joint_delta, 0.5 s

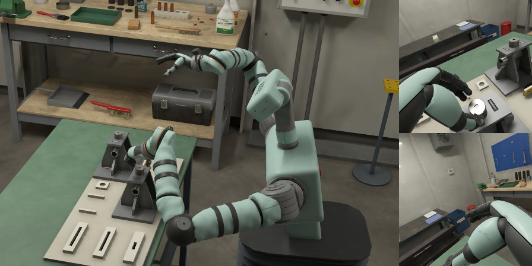R joints 125 92 -68 127 -158 109 -70, 531 -266 403, 85 33 -41, 40 -91 11, 81, tips 13 -10 103, 18 89 104, 3 90 105. L joints 84 48 -37 108 96 -100 105, 556 35 187, -5 -45 -89, -100 8 1, 35, tips 13 -13 105, 18 -60 105, 4 -60 105. Torso joints 162. Base. Camera 269 1644 1241, 5 -87 -49, -99 -9 6

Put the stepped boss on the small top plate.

R499500500500500499501500 L478676601599678471497509t500502500i499493500m500493500 B500500500
